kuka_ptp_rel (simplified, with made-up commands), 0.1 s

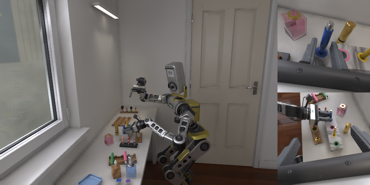R joints 85 38 -38 113 -83 82 1, 409 -49 298, 34 75 -57, 94 -31 14, 110. L joints 48 55 -52 124 -157 52 51, 536 155 85, 87 -33 -36, -35 -94 0, 29. Torso joints 217. Base. Camera 583 1533 678, -12 -97 -21, -99 13 -3

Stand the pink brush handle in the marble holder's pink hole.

; hold
